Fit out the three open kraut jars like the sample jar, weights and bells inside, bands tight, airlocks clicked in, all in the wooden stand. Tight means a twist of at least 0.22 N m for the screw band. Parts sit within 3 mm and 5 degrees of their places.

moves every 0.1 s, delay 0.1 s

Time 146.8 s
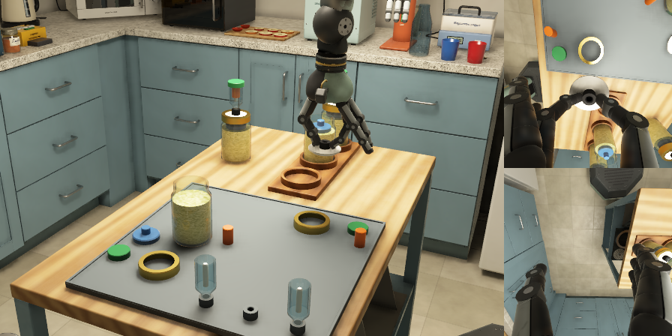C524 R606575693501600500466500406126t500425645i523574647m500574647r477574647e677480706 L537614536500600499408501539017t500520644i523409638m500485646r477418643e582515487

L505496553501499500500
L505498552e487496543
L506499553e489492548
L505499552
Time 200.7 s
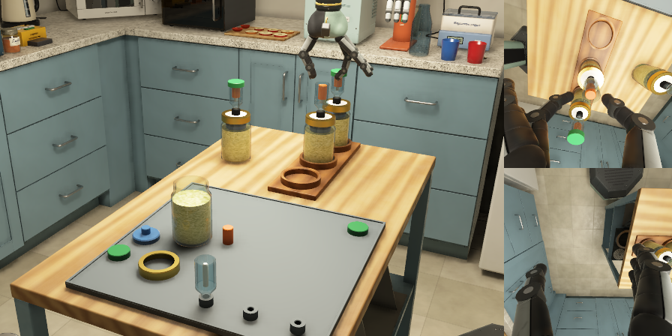C524 R607575694501600500466500406126t500425645i523574647m500574647r477574647e677480706 L543595599502600499403502524045t500532645i523398629m500469646r477399631e577499536

L509497451500492500500r500497497
L509497449500492500500
L509498447500492500500
L508499449500492500500
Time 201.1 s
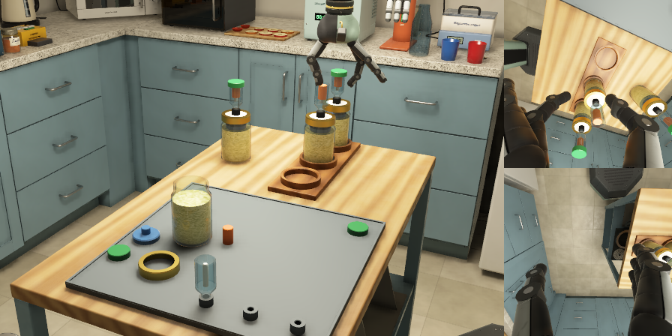C524 R607575693501600500466500406126t500425645i523574647m500574647r477574647e677480706 L547594578501600500401501513053t500536645i523398629m500466646r477400631e577497515

L508500448500491500500
L508502449499491500500e513504458
L507507448499491500500e515506459
L506512451500492500500e515511462
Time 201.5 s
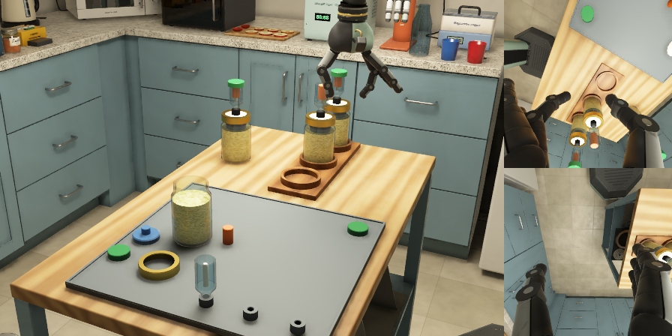C524 R607575693501600500466500406126t500425645i523574647m500574647r477574647e677480706 L550594556501600500400501500053t500536645i523398629m500466646r477400631e583499494

L506520453500492499500e514516465
L505526456500492500500e513519470
L504532460499492500500e511521474
L504537464499491500500e509521479
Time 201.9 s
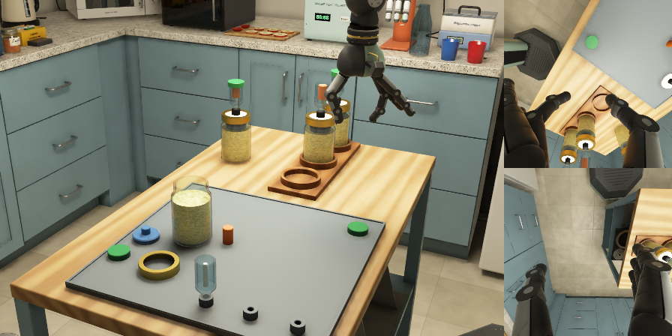C524 R607575693501600500466500406126t500425645i523574647m500574647r477574647e677480706 L552602536501600500401501488053t500536645i523398629m500466646r477400631e589505478

L503540468500491500500
L503543474500492501500e505527487
L502545479500492501500e503532490
L502547484500492501500e501533494
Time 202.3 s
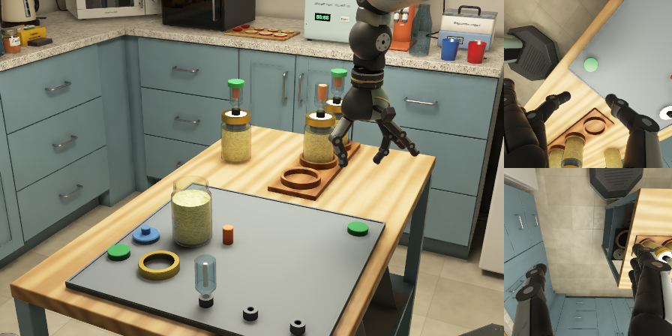C524 R607575693501600500466500406126t500425645i523574647m500574647r477574647e677480706 L553620522501600500403501475053t500537645i523398629m500466646r477400631e593516469

L502543489500492501500e499528498
L502537494500494501500
L501529497500496501500
L501520499500497500500
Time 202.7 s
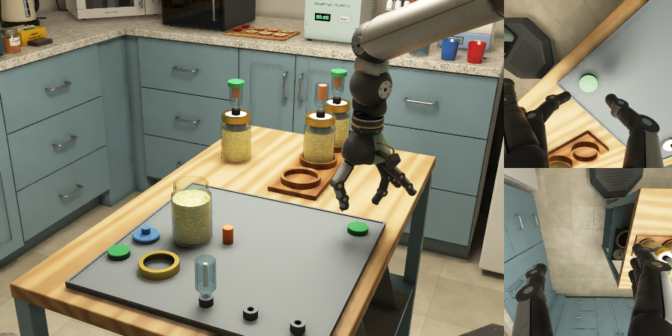C524 R606575693501600500466500406126t500425645i523574647m500574647r477574647e677480706 L554637517501600500406501465053t500537645i523398629m500466646r477400631e593528468

L502511500
hold
L501500500500500501500
L501499500
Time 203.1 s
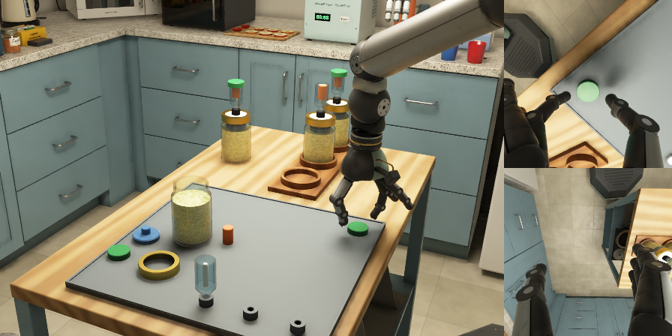C524 R606575693501600500466500406126t500425645i523574647m500574647r477574647e677480706 L554645516501600500408501462053t500537645i523398629m500466646r477400631e592530470

hold
L501500500
L501502500
L501505500
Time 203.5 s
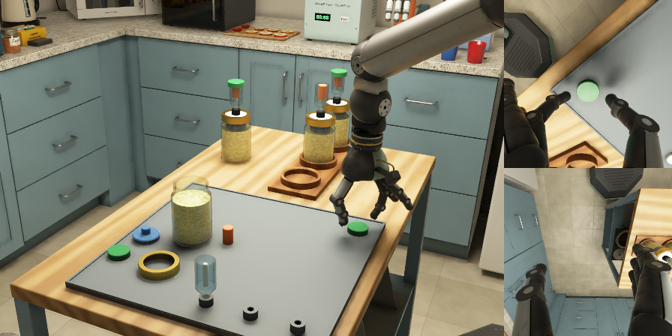C524 R607575693501600500466500406126t500425645i523574647m500574647r477574647e677480706 L554645516500600500408500462053t500537645i523398629m500466646r477400631e592530469

L501507500
L501508500t500496500m500503500r500497498
L502508500t500495500m500505500
L502506500t500495500
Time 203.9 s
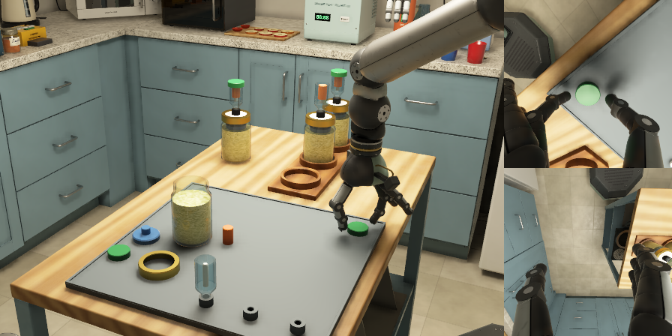C524 R606575693501600500466500406126t500425645i523574647m500574647r477574647e677480706 L554649516500600500408500462052t500536645i523398629m500466646r477399631e591532470

L501503500t500495500m500505500
L500501500t500495500m500505500
Lt500494500m500505500
Lt500494500m500505500
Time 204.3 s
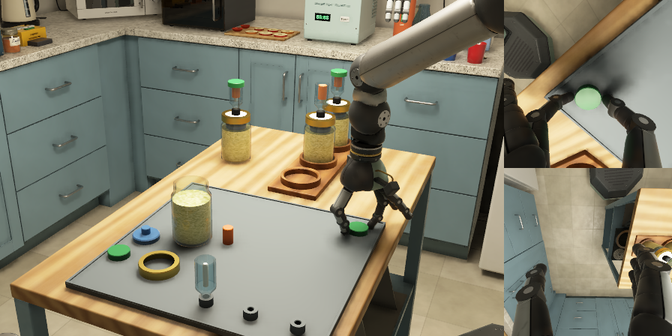C524 R607575693501600500466500406126t500425645i523574647m500574647r477574647e677480706 L554651516500600500408500462041t500531645i523398629m500472646r477398629e591533471

Lt500498499i500500501m500503499
Lt500495498i500504504m500509497r500505504
Li500506505r500506505
Lt500494498i500508507m500509498r500506505
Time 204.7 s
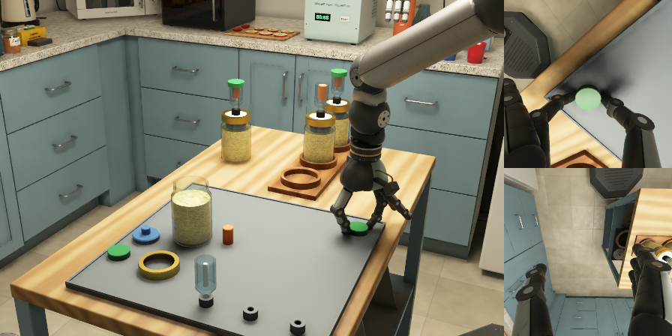C524 R607575693501600500466500406126t500425645i523574647m500574647r477574647e677480706 L554651516500600500408500462037t500529645i523399631m500474646r477400631e591533471

Lt500494499i500506505r500506505
Li500506505r500506505
L502499501i500504503r500507505
hold
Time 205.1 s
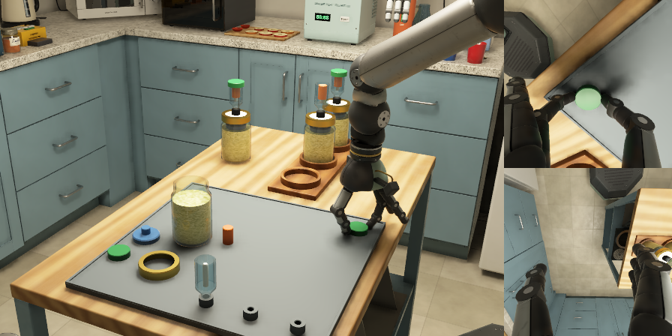C524 R607575693501600500466500406126t500425645i523574647m500574647r477574647e677480706 L554651516500600500408500462037t500529645i523407637m500474646r477407637e591533471

L501499501
Lr500503502
hold
L501498500r500503502
L501493500
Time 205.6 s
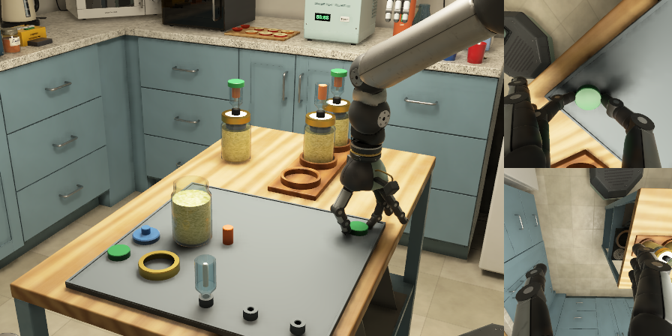C524 R606575693501600500466500406126t500425645i523574647m500574647r477574647e677480706 L554651517500600500408500462037t500529645i523408638m500474646r477413641e591533471

L501486500500501500500
L501477501501503500500
L501468503500505500500
L500460509500506500500
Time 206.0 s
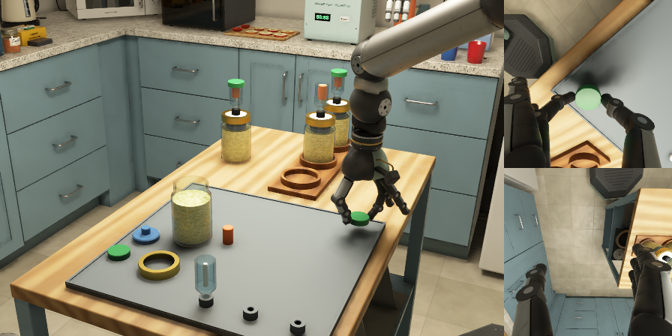C524 R606575693501600500466500406126t500425645i523574647m500574647r477574647e677480706 L554644517500600501406500465037t500529645i523408638m500474646r477414642e592531469

Re498500499 L499455514500507500500e498481502
L498453520500508500500
L497454526499509500500
L498458530499509500500
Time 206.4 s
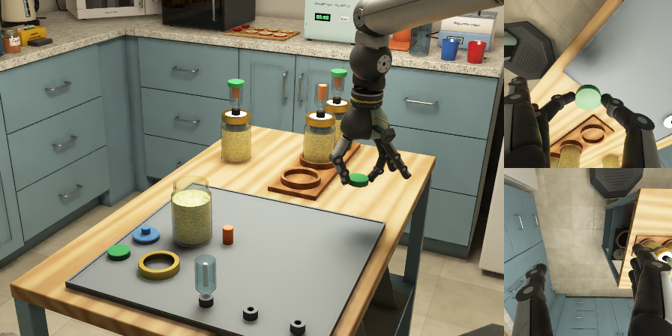C524 R607575693501600500466500406126t500425645i523574647m500574647r477574647e677480706 L553625524500600501403500476037t500529645i523408638m500474646r477414642e593523469

L497460534500509500500e485479523
L496464537500508499500e483473530
L496466541500508499500e482471536
L495470544500508500500e484470539
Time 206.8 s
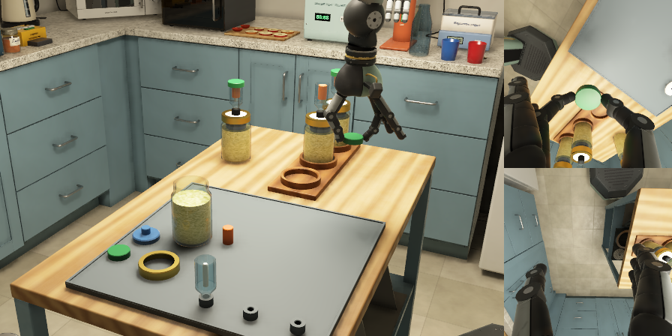C524 R606575693501600500466500406126t500425645i523574647m500574647r477574647e677480706 L551610537500600500401500487037t500529645i523408638m500474646r477414642e587514477

L495473545500509500500e485474541
L495477546500509500500e486481542
L495480548500508500500
L495484548500508500500
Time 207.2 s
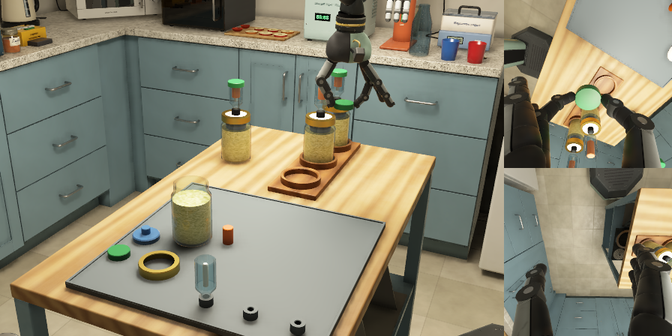C524 R607575693501600500466500406126t500425645i523574647m500574647r477574647e677479706 L548598559500600500400500502037t500529645i523408638m500474646r477414642e581503494

L495486550501509500500e493483550
L495490549501509500500e496483552
L494492549500508501500
L495496549500508501500
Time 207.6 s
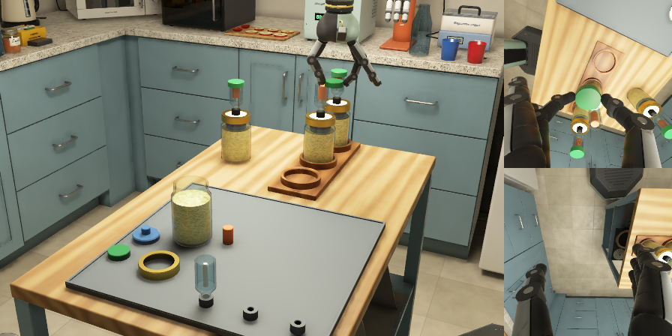C524 R606575693501600500466500406126t500425645i523574647m500574647r477574647e677480706 L546593578501600500401501513037t500529645i523408638m500474646r477414642e578496515

L495499545501508500500
L496502538501507500500
L497504529500505500500
L499508517500503501500
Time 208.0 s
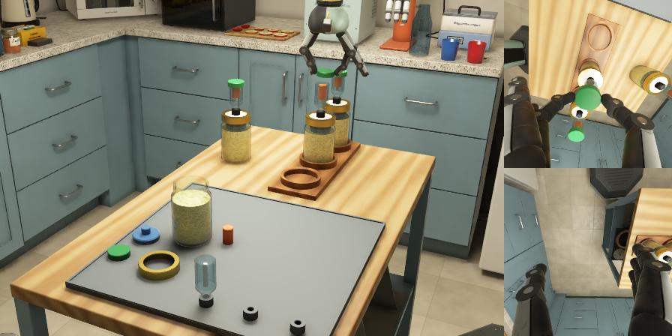C524 R607575694501600500466500406126t500425645i523574647m500574647r477574647e677480706 L543593600501600500403501525037t500529645i523408638m500474646r477414642e577497535

L500510507
hold
L500501498501500500500
hold
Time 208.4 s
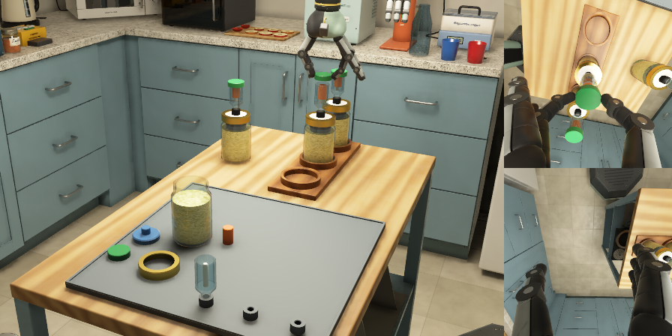C524 R607575693501600500466500406126t500425645i523574647m500574647r477574647e677480706 L542596603500600500404500527037t500529645i523408638m500474646r477414642e577500541

hold
hold
hold
L501500498
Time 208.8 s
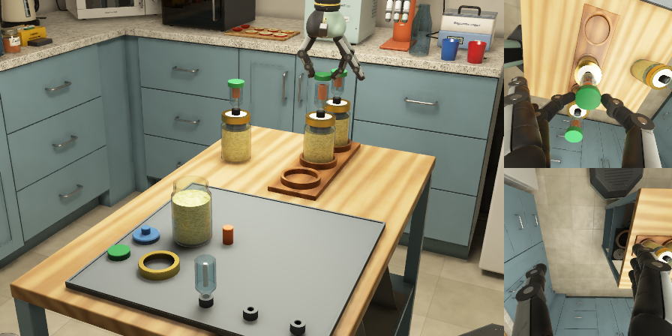C524 R607575693501600500466500406126t500425645i523574647m500574647r477574647e677480706 L542596603500600500404500527037t500529645i523408638m500474646r477414642e577500540

L501500497
hold
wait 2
L501501497
L501503496499500499500
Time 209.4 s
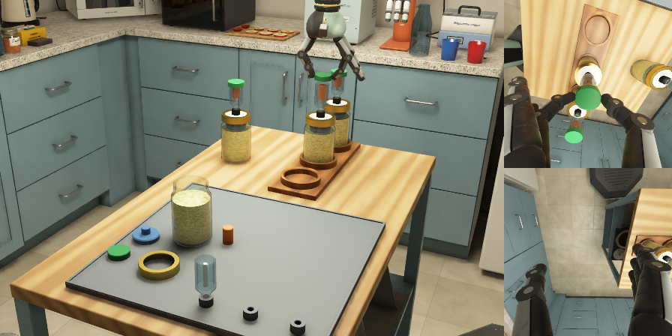C524 R607575693501600500466500406126t500425645i523574647m500574647r477574647e677480706 L542596603500600500404500527037t500529645i523408638m500474646r477414642e577500540

L501507496
L501508498
L500507498
L501505498t500496499m500507499
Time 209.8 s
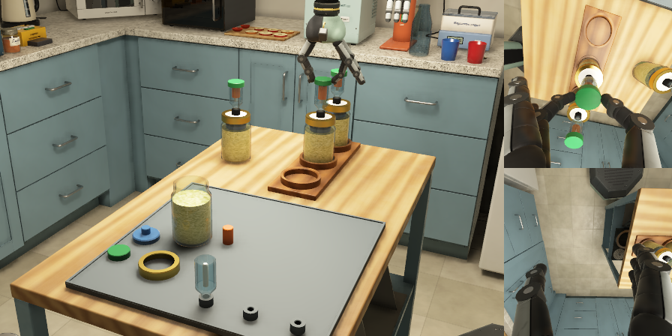C524 R607575693501600500466500406126t500425645i523574647m500574647r477574647e677480706 L542599602501600499404502527037t500529645i523408638m500474646r477414642e577501541

L501504498t500499500m500502500
Lt500501500m500499500
L501500499
Lt500501500m500499500
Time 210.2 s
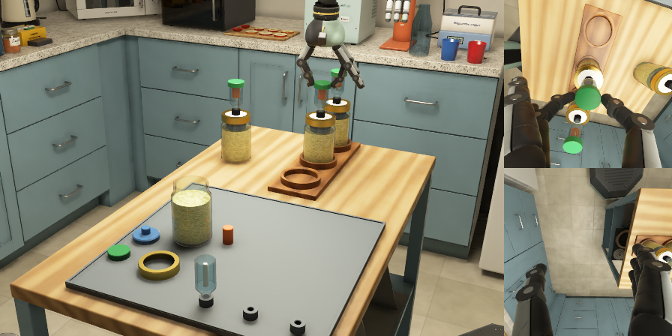C524 R607575693501600500466500406126t500425645i523574647m500574647r477574647e677480706 L542601602501600499404501527038t500529645i523408638m500473647r477414642e576502541

Lt500501500
Lt500503500m500497500
Lt500505500i500497497m500495500r500495496
Li500493495r500490493
Li500492493r500488492
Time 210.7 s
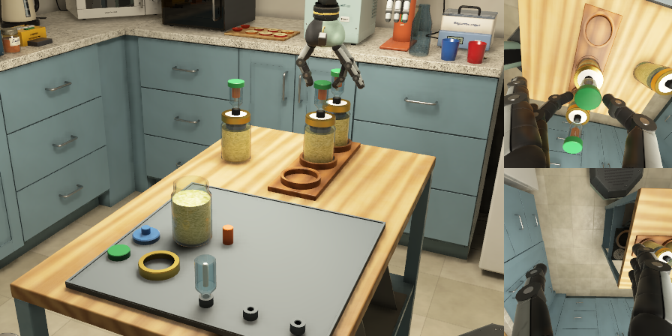C524 R607575693501600500466500406126t500425645i523574647m500574647r477574647e677480706 L542601602501600499404501527046t500533645i523407637m500469647r477412640e576503541

Li500493494r500489492
L501497498i500495496r500493494
L501495498r500496496
L501492499r500497497
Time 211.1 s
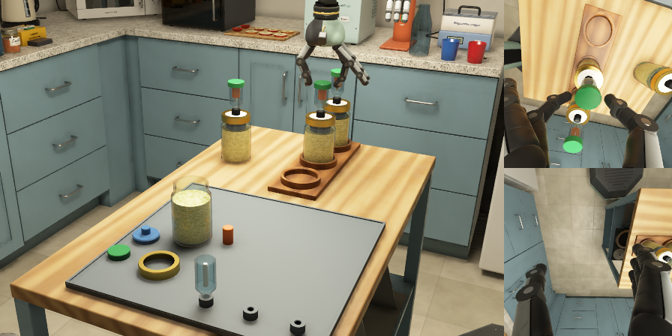C524 R607575693501600500466500406126t500425645i523574647m500574647r477574647e677480706 L542600602501600499404501527050t500535645i523398630m500467647r477400631e576502541

L501491499
L501492498
L501494498
hold
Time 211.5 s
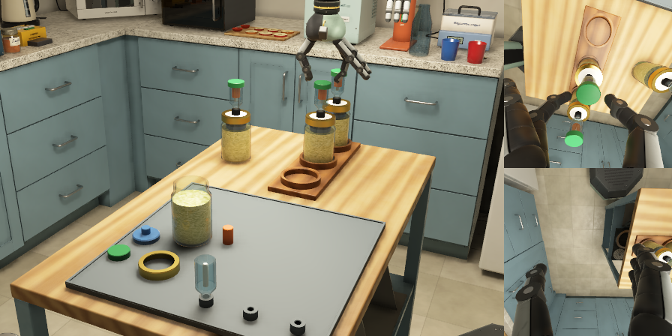C524 R607575693501600500466500406126t500425645i523574647m500574647r477574647e677480706 L542597602501600499404501527050t500535645i523398630m500467647r477398629e577501540

Li500500499
hold
Li500499499
Lt500502500m500498500r500500501
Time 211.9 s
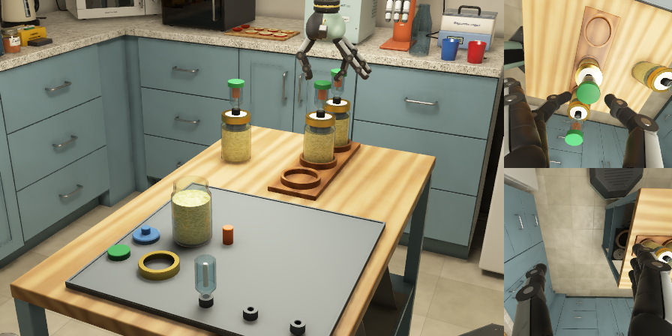C524 R607575693501600500466500406126t500425645i523574647m500574647r477574647e677480706 L542597602501600499404501527050t500535645i523400631m500467647r477398629e577500540

Lt500510503i500502501m500490502r500506505
Lt500524504i500512508m500479503r500516512
Lt500533501i500520512m500467501r500523515
Lt500530498i500515509m500469498r500516509
